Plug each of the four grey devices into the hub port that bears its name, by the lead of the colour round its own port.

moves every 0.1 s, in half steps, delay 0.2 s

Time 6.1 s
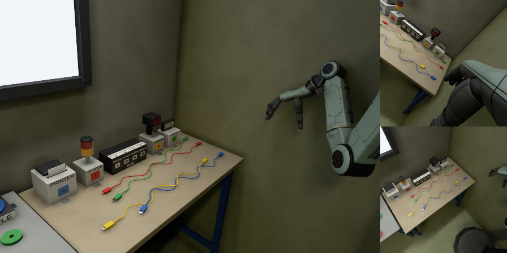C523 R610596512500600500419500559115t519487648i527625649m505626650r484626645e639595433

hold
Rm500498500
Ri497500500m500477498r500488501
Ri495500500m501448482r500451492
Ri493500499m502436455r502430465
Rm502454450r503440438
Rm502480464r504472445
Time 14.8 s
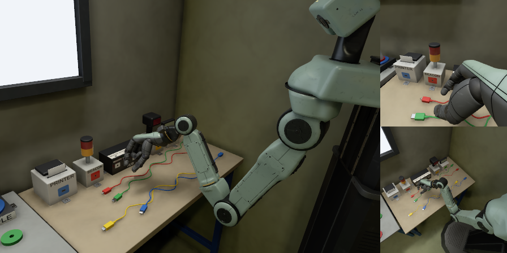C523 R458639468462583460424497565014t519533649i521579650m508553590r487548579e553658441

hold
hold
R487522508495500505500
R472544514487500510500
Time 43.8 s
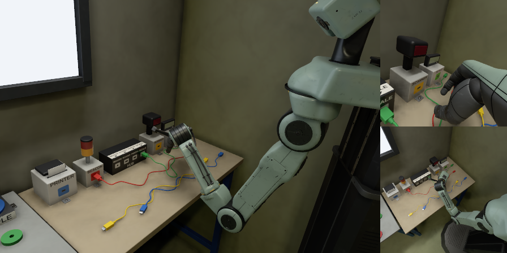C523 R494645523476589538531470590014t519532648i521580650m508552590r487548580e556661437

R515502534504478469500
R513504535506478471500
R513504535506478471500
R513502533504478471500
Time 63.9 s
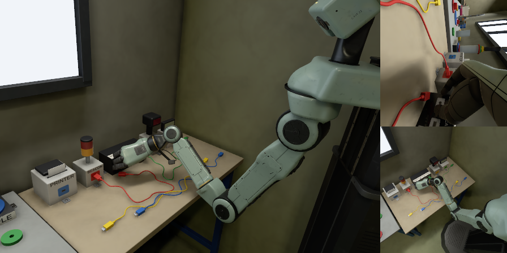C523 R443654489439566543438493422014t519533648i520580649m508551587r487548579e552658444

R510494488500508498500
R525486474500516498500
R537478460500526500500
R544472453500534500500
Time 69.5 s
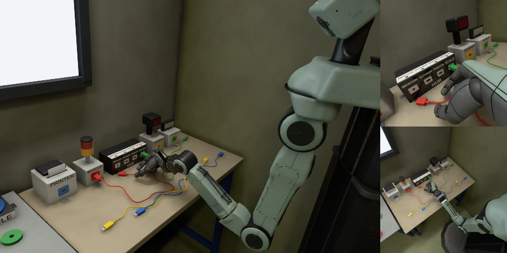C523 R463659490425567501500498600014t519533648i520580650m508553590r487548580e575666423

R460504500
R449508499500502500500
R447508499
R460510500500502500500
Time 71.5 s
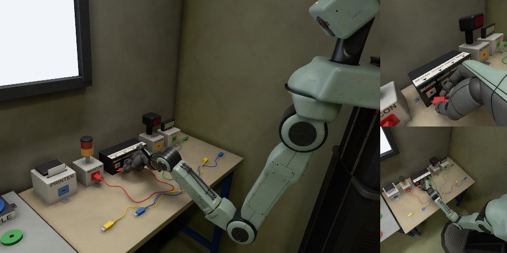C523 R448657490426567502502499600003t519540649i521572650m508552585r487548575e563664428

Rm500500496r500501497
R502498498
R512492488500508500500m500500496r500501497
R523482477500518502500
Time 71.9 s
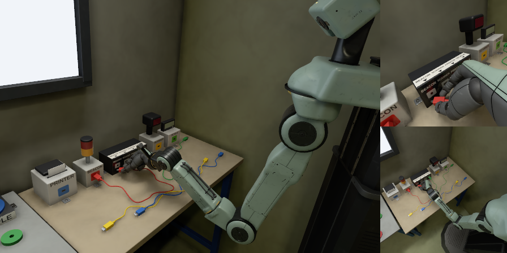C523 R448657490426567502502499600003t520540649i521572650m508553580r486549571e563664428

R530478467500526502500t500509497i501491497m500501497r500501497
R531476465500530502500t501511497i502489497r500501498
R524480470501532504500t501513496i502488496m500501499r500501499
R513486478501534504500t501515495i502486495
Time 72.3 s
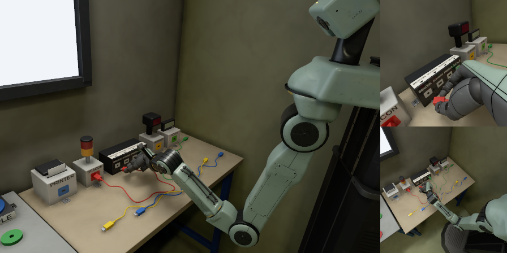C523 R454653485426566514517498599004t519540649i521572650m508553576r486550568e564665425

R504492485500534502500t502517495i503484495r500501500
R499496490500532502500t502518494i503483494
R493496491500532502500
R491498495500532502500t502515495i502485495
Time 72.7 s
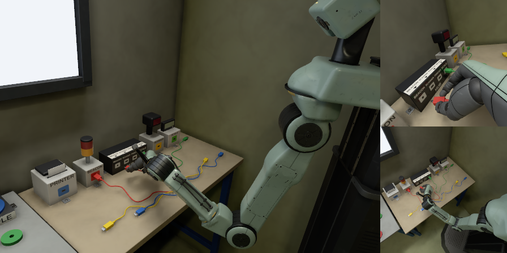C523 R457650481430563533541499591003t519541649i522572650m508554576r486552567e560664423

R480506505500528502500t502517495i502483494
R470516514500522502500t501511497i501489497
R467522521500514502500t501508498i501492498
R471522522500508500500
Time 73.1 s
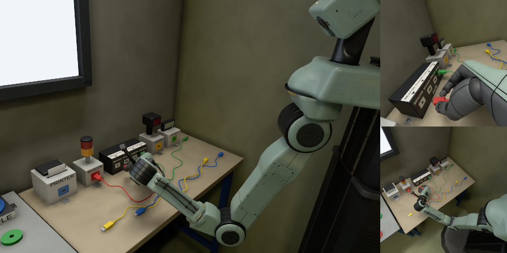C523 R454650482437562548560499580003t519541648i521572650m508554576r486552567e549661421

R484512512t501510498i501490497
R494504503500500500500t501512497i502488496
Rt501510497i501490497
Rt501508498i501492498
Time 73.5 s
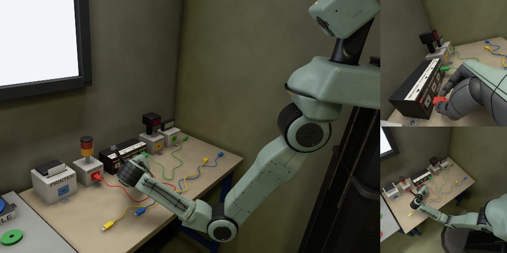C523 R449654486440561552565499576004t519540649i521573650m508554576r486552567e543658423

hold
R498500500496504503500
R496498503494508503500
R494498503494510503500
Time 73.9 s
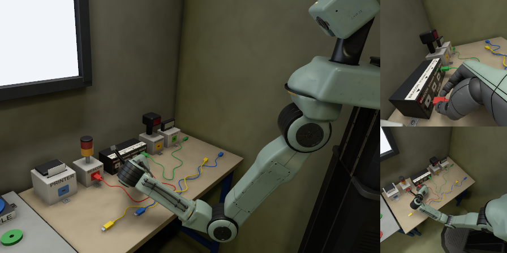C523 R449654485440561552565500576004t519540649i521573650m508554576r486552567e543658423

R494500503494508503500
R496500501496504503500
hold
R500498500
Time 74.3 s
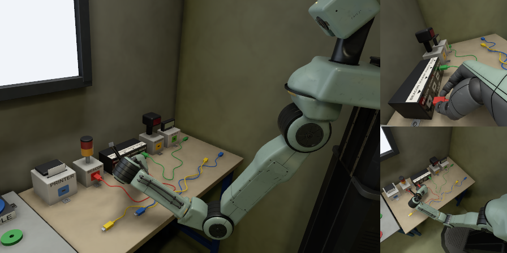C523 R447654486442562553570505572004t519540649i521573650m508554576r486552567e539656423

hold
hold
hold
R498500502
R497500505500502498500
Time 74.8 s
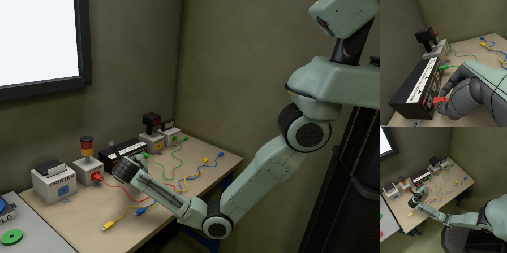C523 R447654486442562553570505572004t519540649i521573650m508554576r486552567e539656423

R495500505
R494500503500500500500
R496500503
R496502503t502509497i502490497
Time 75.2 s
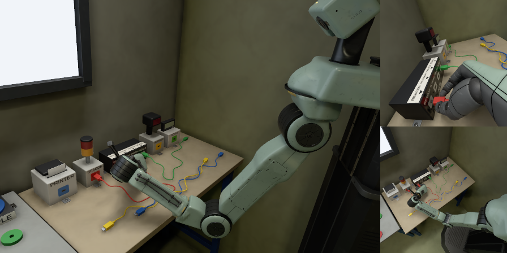C523 R447654487443563553570504571004t519540649i521573650m508554576r486552567e538655424

R494502503t502511497i502489496
R494502503t502512496i502487495
Rt502514496i502485495
R496502503t503516495i503484495
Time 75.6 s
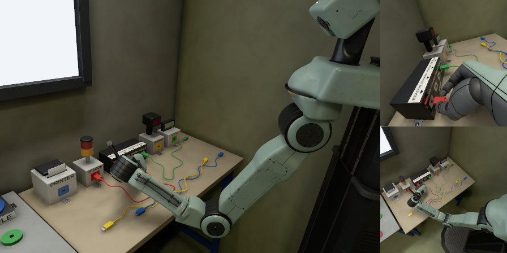C523 R446654487442562553570505571003t519541649i521573650m508554576r486552567e537655424

Rt503517494i503482494
hold
Rt503520493i503479492
R496502503499500504500t504524491i505475490
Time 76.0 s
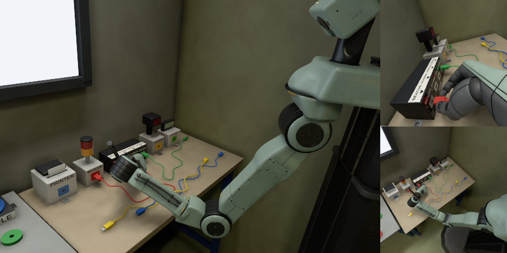C523 R446654487442562553570505571003t519541648i521572650m508554576r486552567e537655424

R496502503499500508500t504525491i505474490
R495502505
R490502503501498504500i500473489
R486502502500498502500
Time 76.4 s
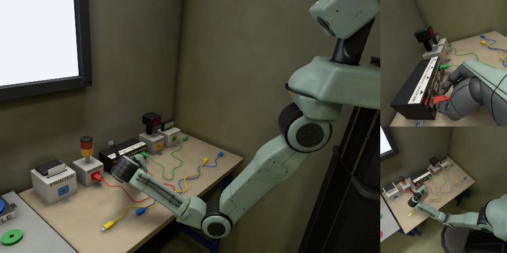C523 R446654487441561553570507571001t518543648i526572650m508554576r486552567e538656424

R484506504t508523492i502473489
R483506507
R479506507
R475508508t504524491
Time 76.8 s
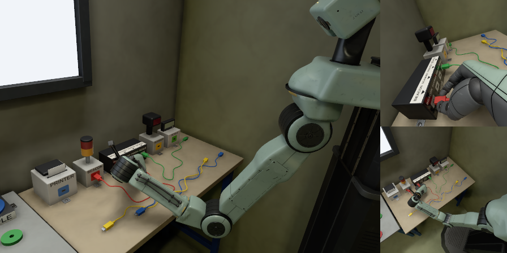C523 R445654488440560553570507571001t518543648i523573650m508554576r486552567e538655424

R475506508
R473506510
Rt504518494i500478492
R483506508t502506499i499493498
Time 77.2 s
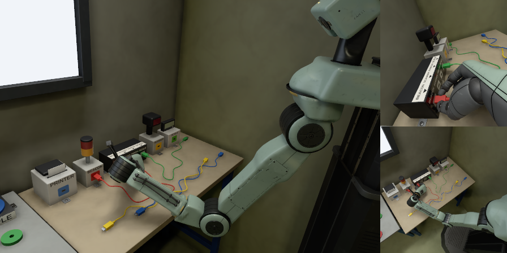C523 R444654488441560554571507570000t516544647i525573650m508554576r486552567e536654424

R491504507t502499500i501500500
R497504505i501500500
R503502504t502498500i501500500
Rt502499500
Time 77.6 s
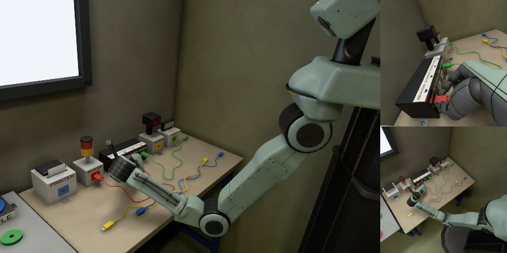C523 R443654488440560553570508571002t515543648i525575651m508554576r486552567e536654424

Rt502497500i501502500
Rt502493500i499505499m500499504r500498503
Rt503492501i497505500m500499507r500497507
Rt502494501i497502500m500500507r500497508
